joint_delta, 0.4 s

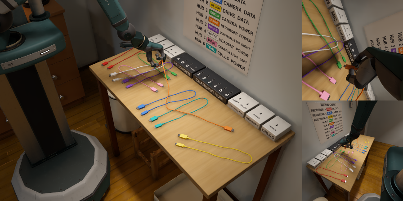R joints -68 53 106 -22 -38, 293 545 85, 42 5 -91, -12 99 -1, 1, tips 18 35 106, 19 58 107, 6 45 63. Torso joints 699. Base. Camera 1192 -84 897, -62 39 -68, 57 82 -5

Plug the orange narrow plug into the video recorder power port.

R501501499501500499t502516491i503485491m500500500 B457500500
